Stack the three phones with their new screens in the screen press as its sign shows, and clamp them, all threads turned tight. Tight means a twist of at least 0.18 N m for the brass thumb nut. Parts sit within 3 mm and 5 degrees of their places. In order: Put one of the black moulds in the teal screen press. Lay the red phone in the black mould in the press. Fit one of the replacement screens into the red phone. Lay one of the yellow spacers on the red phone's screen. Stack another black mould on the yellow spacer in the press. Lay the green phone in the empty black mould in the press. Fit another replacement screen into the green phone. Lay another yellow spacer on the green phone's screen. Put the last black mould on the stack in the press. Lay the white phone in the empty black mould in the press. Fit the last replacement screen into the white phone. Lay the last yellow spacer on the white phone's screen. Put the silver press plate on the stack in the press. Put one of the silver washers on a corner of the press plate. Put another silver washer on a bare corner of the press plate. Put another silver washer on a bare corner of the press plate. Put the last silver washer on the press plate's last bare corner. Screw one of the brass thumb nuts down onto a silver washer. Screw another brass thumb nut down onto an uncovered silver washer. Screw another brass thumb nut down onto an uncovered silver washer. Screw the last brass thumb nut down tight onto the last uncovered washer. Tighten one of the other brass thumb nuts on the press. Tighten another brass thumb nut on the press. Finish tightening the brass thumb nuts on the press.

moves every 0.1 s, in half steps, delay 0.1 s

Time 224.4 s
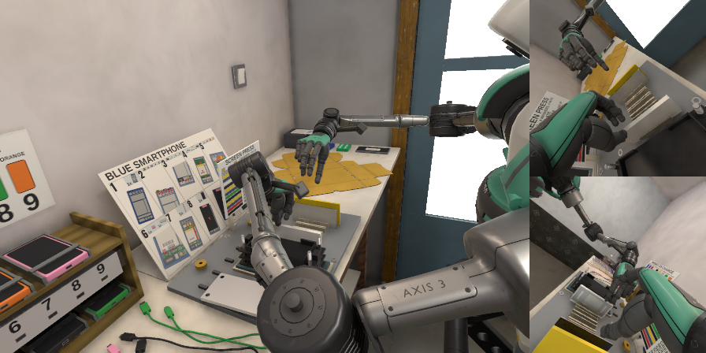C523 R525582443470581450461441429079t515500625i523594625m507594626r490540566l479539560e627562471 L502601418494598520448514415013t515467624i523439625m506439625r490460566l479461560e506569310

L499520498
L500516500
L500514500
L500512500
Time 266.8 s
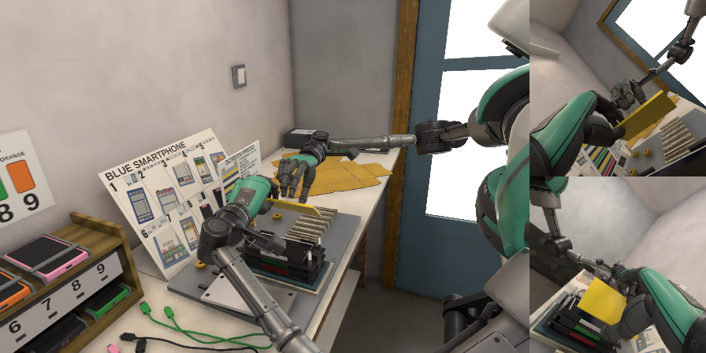C523 R510584413464570438467429438079t515500624i524594626m506594626r490540566l478539559e615573466 L496583409526559577468580449001t514460624i523445625m505445625r490457556l478459551e523595300

R496510493
hold
hold
R502498499
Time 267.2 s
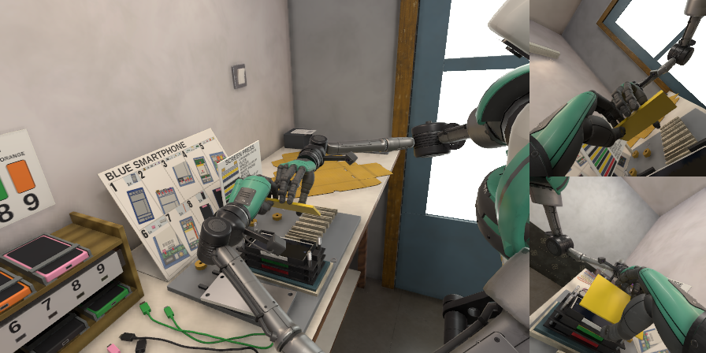C523 R509586411465570438467429438079t515500624i524594626m506594626r490540566l478539559e613574466 L497583409526559577468580449001t514460624i523445625m505445625r490457556l478459551e523595300

Rt500505501i500498500m500498500
Rt500507501i500496500m500495500
Rt500506500i500496500
Ri500496500m500495500
Rt500502500i500496500m500495500
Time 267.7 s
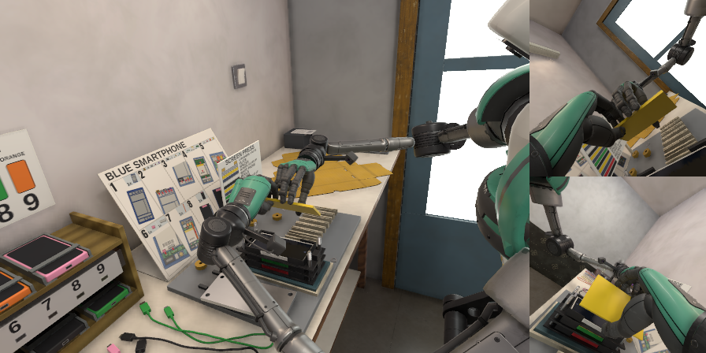C523 R509586411465570438467429438070t515505625i524590626m506590626r490540566l478539559e613574466 L497583409526559577468580449001t514460624i523445625m505445625r490457556l478459551e523595300

Rt500504500i500496500m500495500
Ri500496500m500495500
Rt500499500i500495500m500500499
Rt500503500i500499500m500498499
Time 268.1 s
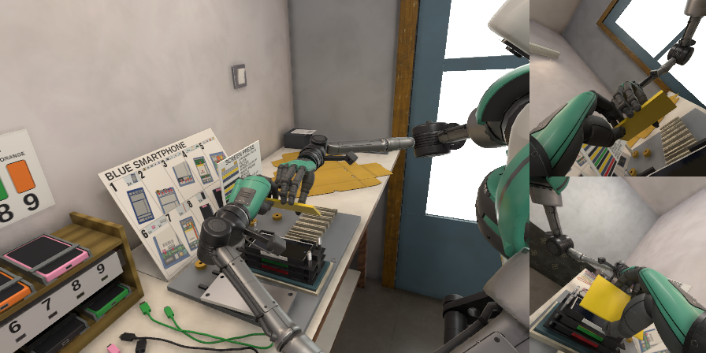C523 R509586411465570438467429438064t515507625i524586625m506586626r490540566l478539559e614574466 L497583409526559577468580449001t514460624i523444625m505445625r490457556l478459551e523595300

Rt500513500i500496500m500494499r500500498l501500498
Rt501523498i499492500m500490499r500500497
Rt502524497i499489499m500488498l501500497
Rt501524497i499488499m500487498r500500497
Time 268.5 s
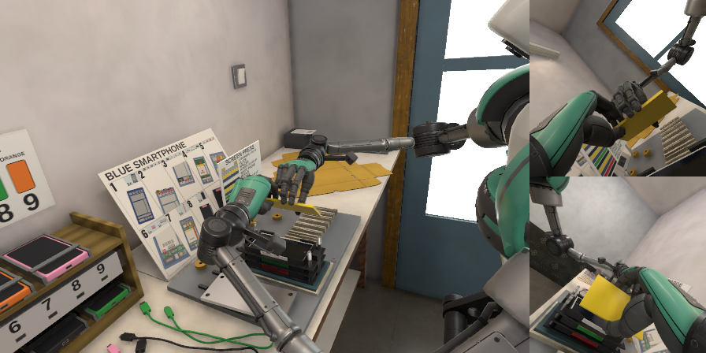C523 R509586411465570438467429438061t515509625i524585626m506585625r490540564l479539558e613574466 L497583410526559577468580449001t514460624i523444625m505445625r490457556l478459551e523595300

Rr500500497l501500497
hold
Rr499500497l500500498
Rl500500498
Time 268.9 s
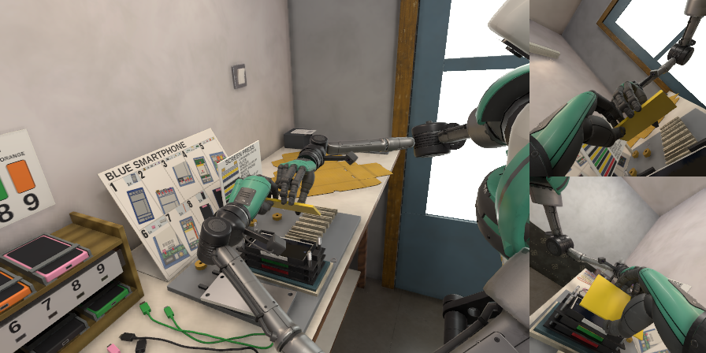C523 R509586411465570438467429438060t515509625i524585625m506585625r491540561l480539555e613574466 L497583409526559577468580449001t514460624i523444625m505445625r490457556l478459551e523595300

Rt501528495i499486499m500485497r500500497 Lt501485495i499508497m500507497
Rt502534493i499483498m500482496r500501498l500501498 Lt500495498i500503499m500502499
Rt502535493i499482498r500501498 Lt500501500i500499500m500499500
Lt500501500i500498500m500499500
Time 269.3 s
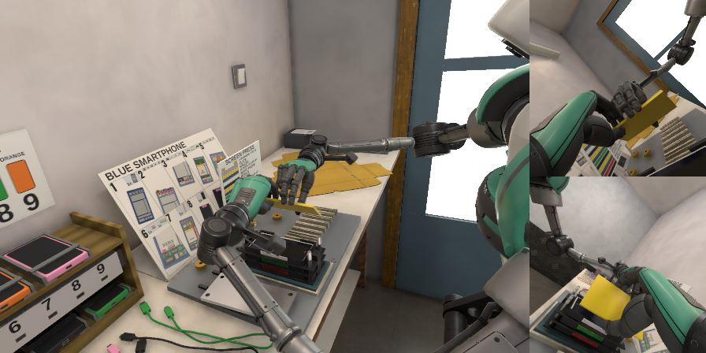C523 R509586411465570438467429438060t515510625i524585625m507585625r490541558l479540552e614574466 L497583409526559577468580449003t514462624i523444625m505444625r490457556l478459551e523595300

Rr500501499l500501499 Lt500501500i499498500m500498500
Lt500502500i500498500m500498500
Lt500507500i500495500m500494500r500501501l500501501
Rr499501499l500501499 Lr500501502l501503503
Lt501505500m501497500r500502506l500502505
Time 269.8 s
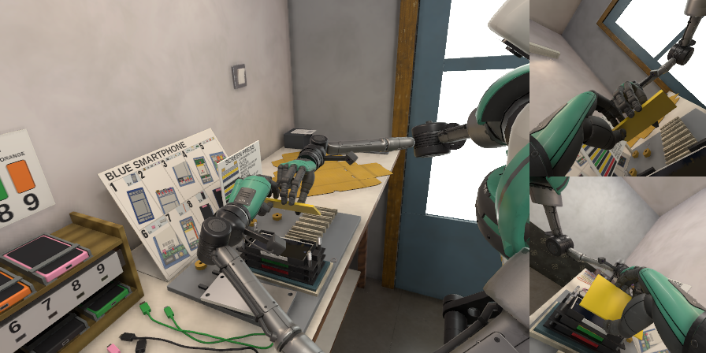C523 R509586411465570438467429438060t515510625i524584625m507585625r490541557l478541551e614574466 L497583409526559577468580449012t514466625i523440625m505439625r490458556l478459551e523595300

Lm501499500r500501504
L500496496r500503504l500500503
L492486479r500502503l500499503
L483476457498500501500r500501503l500499503
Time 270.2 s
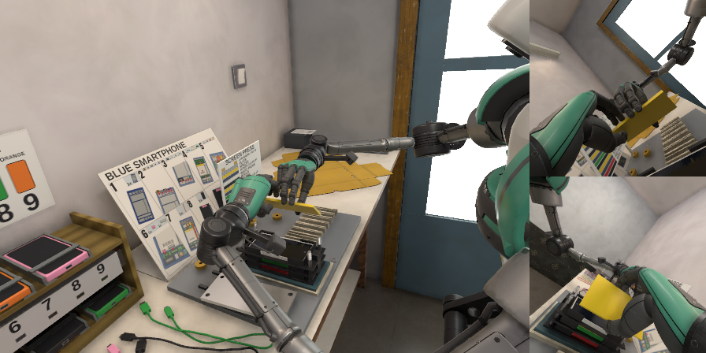C523 R509586411465570438467429438060t515510625i524584625m507585625r490542556l478542551e614574466 L496583409526559577468580449017t515469625i523437625m506437625r490460562l478461556e523595299

R497500495506500499500 L470482432492502502500l501500502
R495502489513500494500 L458492413486502504500r500499502e484470447
R490504480520500487500 L450502404482504504500l500500501e483464445
R487506475527502483500 L449508402482504504500l500500501e483464449
